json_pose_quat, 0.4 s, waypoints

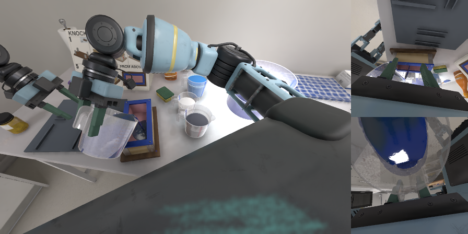R 367 87 248, -43 57 -70, -80 -60 1, 35. L 542 160 177, -28 -45 -85, 84 -54 1, 59. Base. Head -26 52. Camera 121 -33 504, 56 -27 -78, -44 -90 0
{"right": {"position": [0.367, 0.087, 0.248], "rotation": [0.172, -0.823, 0.413, 0.348], "gripper": 0.035}, "left": {"position": [0.542, 0.160, 0.177], "rotation": [0.136, 0.843, 0.462, -0.241], "gripper": 0.059}, "base": [0.000, 0.000, 0.000], "head": [-0.450, 0.902]}

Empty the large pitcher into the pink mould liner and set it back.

{"right": {"position": [0.368, 0.084, 0.250], "rotation": [0.180, -0.818, 0.410, 0.362], "gripper": 0.025}, "left": {"position": [0.542, 0.159, 0.177], "rotation": [0.137, 0.841, 0.464, -0.242]}, "head": [-0.449, 0.902]}
